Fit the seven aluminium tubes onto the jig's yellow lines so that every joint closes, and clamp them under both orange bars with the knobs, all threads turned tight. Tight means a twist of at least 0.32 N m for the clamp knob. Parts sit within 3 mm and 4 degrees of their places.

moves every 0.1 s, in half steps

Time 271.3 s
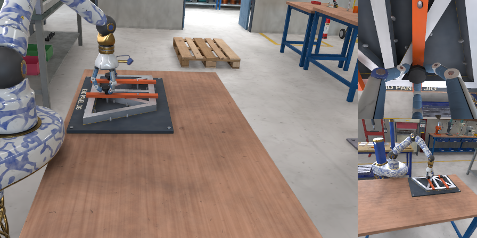C525 R439633599500600500462500407036t500474646i521514646m477513646e390525551

hold
hold
Rt500531483i463477471m538477472
R502498500500496500500t500516494i480488490m520488490
Rt500499500i500500501m501500500
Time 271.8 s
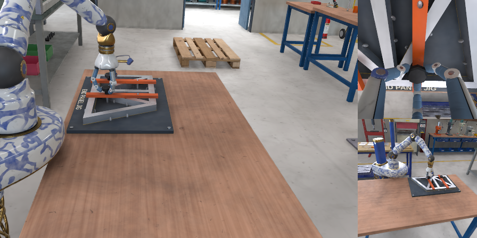C525 R439633599500600500463500407036t500474646i521514646m477513646e391525551

R502498500500496500500i501500500m500501500
R500498500500494500500t500499500i501500500m500501500
R500500500502492500500t500499499i501500499m500500499
R500500500502486500500t500497499i502500499m499501499
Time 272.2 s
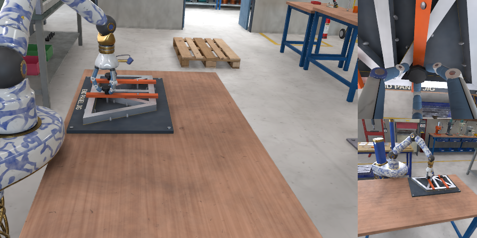C525 R439633599500600500467500406042t500472646i523516647m474514647e391524551

R500498500500472500500t500491500i509503499m494504499
R500498500500458500500i510504500m494505500
R500500500500438500500t500496501i507503501m495503501
R500500500500420500500t500499501i502501501m498501501
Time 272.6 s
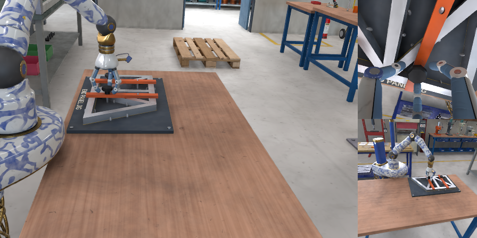C525 R439633599500600500500500400058t500463646i532519646m469518646e394523550

R500500500500406498500
R500500498500394498500
R500498498500390500500
R500498500500390500500
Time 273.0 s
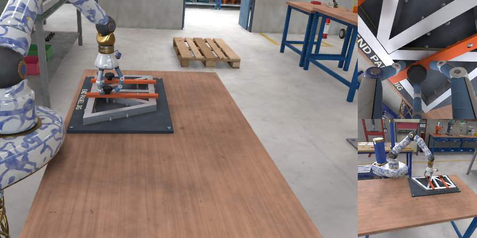C525 R439633599500600500562500422058t500463647i532519647m468519647e400521547

R500500500500388500500
R500500500500390500500
R500500500500390500500
R500498500500388500500
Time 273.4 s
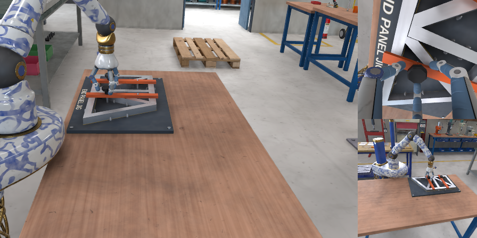C525 R439633599500600500600500506058t500463647i532519647m468519647e406519544

R500498500500388500500
R500500500500390500500
R500500498500390500500
R500500498500390500500
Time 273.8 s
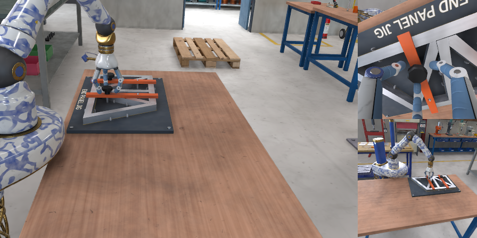C525 R439633599501600500560500580058t500463647i532519647m468519647e413519541

R500500500500390500500
R500500500500388500500
R500500500500390500500
R500500500500390500500
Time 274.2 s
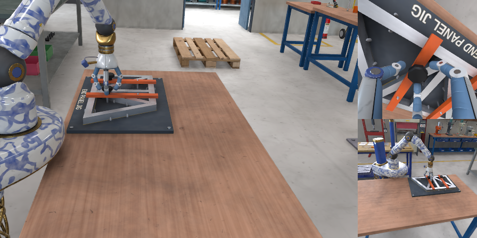C525 R439633599500600500479500598058t500463647i532519647m468519647e419519538

R500498500500388500500
R500498500500388500500
R500500500500390500500
R500500500500390500500
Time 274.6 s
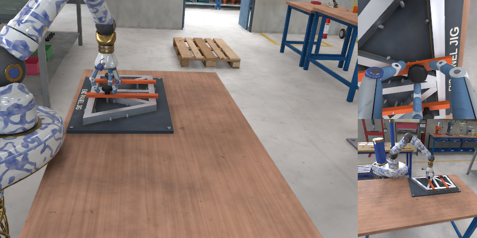C525 R439632599500600500418500557058t500463647i532519647m468519647e426521535

R500500498500390500500
R498500498500392500500
R498500500500410500500
R500500500502432500500
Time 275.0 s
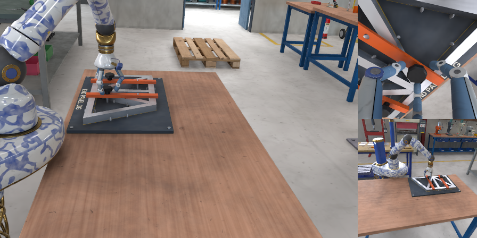C525 R439633599500600500404500472058t500463647i532519647m468519647e432523533

R500500500502464500500
R500500500500488500500
hold
hold
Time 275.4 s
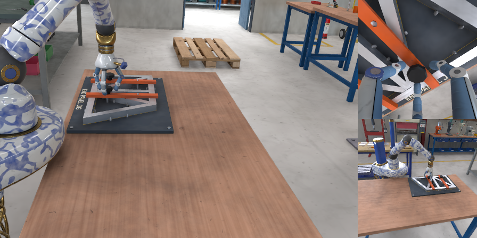C525 R439633599500600500410500456058t500463647i532519647m468519647e434524532

Rt500503500i497498500m503498500
R500498500500502500500t500505500i495497500m505497500
Rt500505500i495497500m505497500
R500500500500504500500t500505500i495497500m505497500
R500500500500506500500t500505500i495497500m505497500
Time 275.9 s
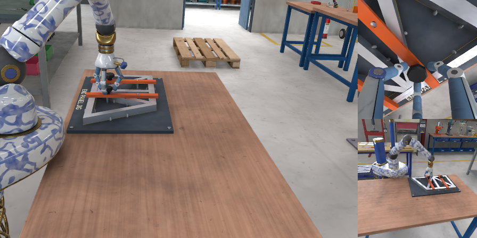C525 R439633599500600500409500458046t500469647i527516647m473515647e434523532

R500500500500510500500t500505500i495497500m505497500
R500500498500522500500t500501500i495497500m505497500
R500500498500536500500t500507498i491495497m508495497
R500500500500556500500t500520491i475486486m524486486
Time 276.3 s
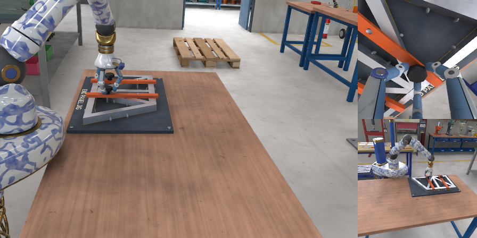C525 R439633599500600500404500473040t500471647i524513648m476514647e432523533

R500500500500578500500t500532483i463479473m537479473
R500500500500596500500t500535480i460478468m539477469
R500498500500606502500t500533481
R500498500498612502500
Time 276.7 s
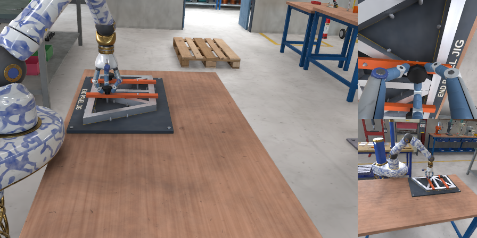C525 R439633599500600500409500542036t500474646i523512646m478514646e427521535

R500498500498612500500i460479469
R500498500500612500500m538476470
R500498500500612500500
R502498500498612500500
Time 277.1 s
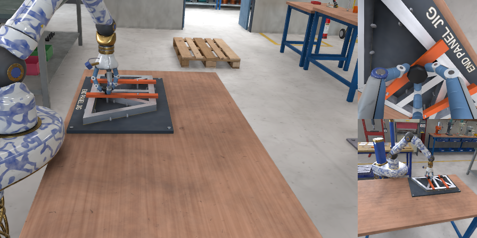C525 R439633599500600500473500596036t500474646i523513646m478514646e420519538

R502498500500612500500
R502498500500612500500
R502498500500614502500
R502498500500612500500
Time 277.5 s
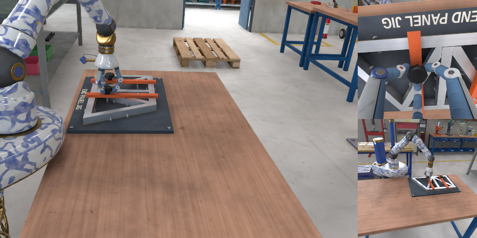C525 R439633599500600500556500583036t500474646i523512646m478514646e413519541

R502498500498612500500
R502498500500612500500m537475470
R502498498500612500500
R502498498500612500500
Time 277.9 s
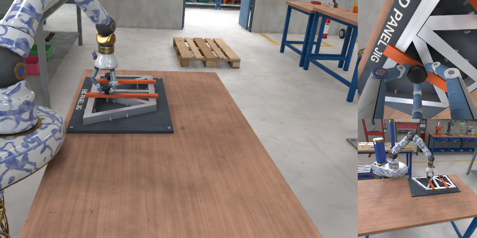C525 R439633599500600500599500511036t500474646i522512646m478513646e407519544

R502498498500612500500
R502498498500614502500
R502498498500614502500
R502498498500614500500
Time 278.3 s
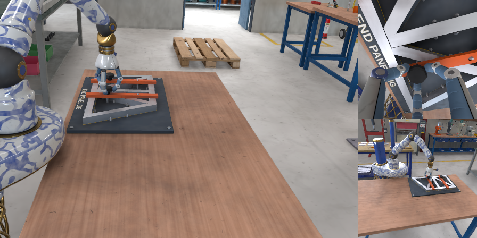C525 R439633599499600500572500431036t500474646i522512646m477513646e400521547

R500498500500612500500i460480470
R502498500500612500500
R502498500500608500500
R500498500500590500500
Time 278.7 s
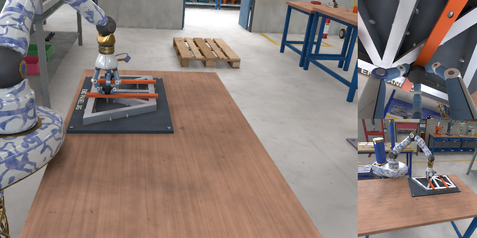C525 R439633599500600500495500400036t500474646i522513646m477513646e393523550

R502498500500568500500
R502498500500538500500
hold
hold
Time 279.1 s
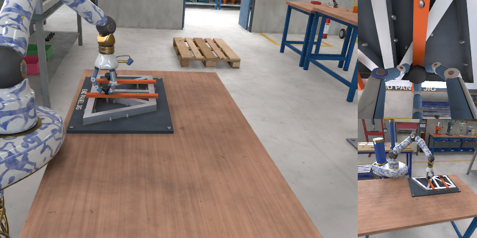C525 R439633599500600500464500407036t500474646i522513646m477514646e391525552

R502498500500524500500
R502498500500546500500
R502498500500554500500
R502498500500554500500t500532482i459480469m538474469e469518513
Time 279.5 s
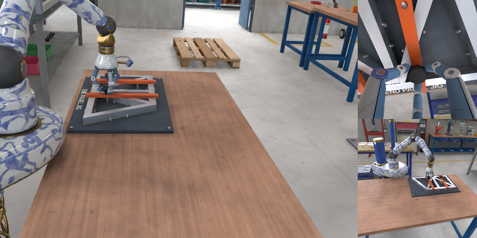C525 R439633599499600500444500417036t500474646i522513646m478514646e389526553

R502498500500542500500e461526518
R502498500500530498500e465526516
R502498500500518498500i458482469m536472469
hold
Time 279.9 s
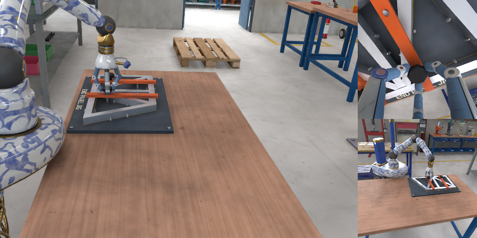C525 R438633599500600500423500436036t500474646i524511646m479515646e382531556

hold
R504498498500510500500e480518511
R504498498500518500500e463538522
R504498498500520500500i457483469m535470469e457550524
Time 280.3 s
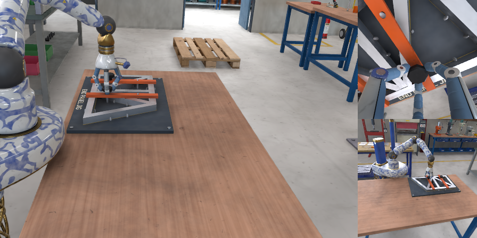C525 R438633599500600500419500441036t500474646i524511646m479515646e378535558

R504498498500518500500e457556524
R504498498500516500500e463552520
R504498500500512498500i456484468m534470469e473542515
R504496500500508498500
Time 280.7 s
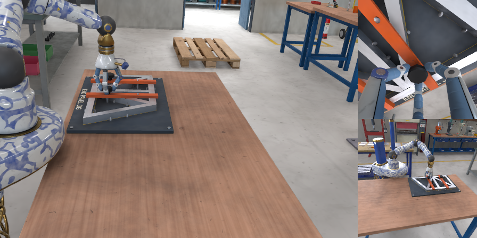C525 R438633599500600500414500450036t500475646i524511646m479515646e370546563

hold
hold
R500500500500500500500i455485469m534469469
hold
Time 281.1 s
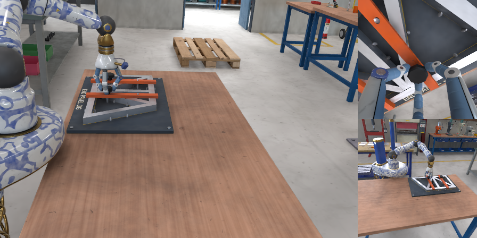C525 R438633599500600500414500450036t500475646i524512646m479515646e370546563

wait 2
Rt500520491i471487485m525481484
Rt500504499i494498499m504496499
Rt500499500i500501500m499500500
R502500498t500499500i500501500m498500500
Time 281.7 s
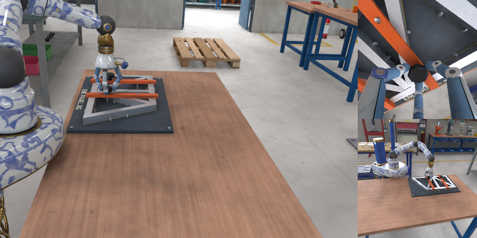C525 R438633599500600500413500450040t500473646i526513647m478517646e370546563

Rt500498499i500501499
Rt500498499i500501499m498500499
Rt500493500i506505500m492502500
Rt500487501i511509500m485505500
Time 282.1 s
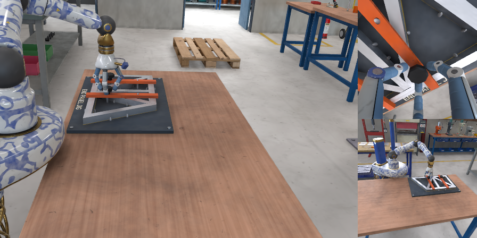C525 R438633599500600500413500450050t500467646i529516647m473518646e370546563

Rt500488501i510507500
Rm492503500
hold
Rm499500500
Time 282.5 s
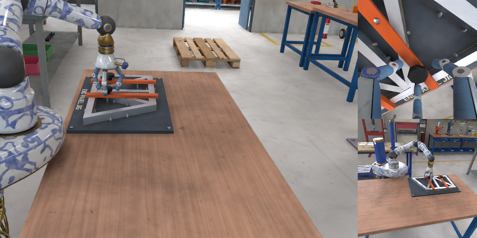C525 R438633599500600500413500451070t500458646i537521647m463522646e370546563

R500492500
R500474500e492498496
R498456500e488496495
R498442500e488494495
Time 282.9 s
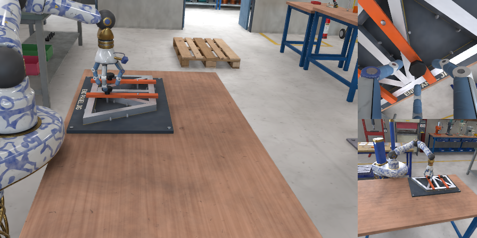C525 R438626599500600500413500451070t500458646i538521647m463522646e368545562

R498434494e488488491
R495430486e487478485
R489432476e485470479
R487436467e481466473
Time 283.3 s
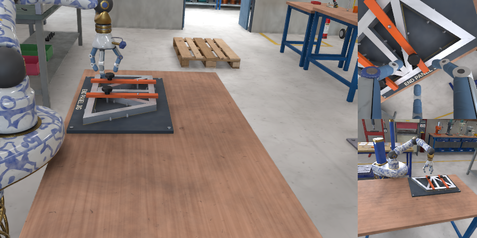C525 R436611595500600500413500451070t500458646i538521647m463522646e365540558

R484444465
R485454467
R489466474
R493478482
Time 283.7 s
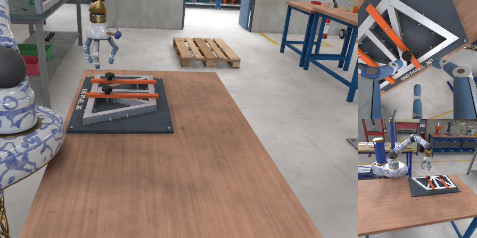C525 R433602589500600500413500451070t500458646i538521647m463522646e361534553

R496488490
R498494496
hold
hold
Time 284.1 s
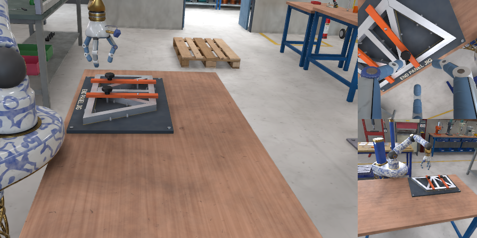C525 R433601588500600500413500451070t500458646i538521647m463522646e360533552

hold
hold
hold
hold
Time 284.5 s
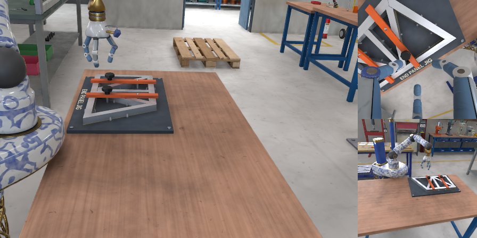C525 R433601588500600500413500451070t500458646i538521647m463522646e360533552

hold
hold
hold
hold
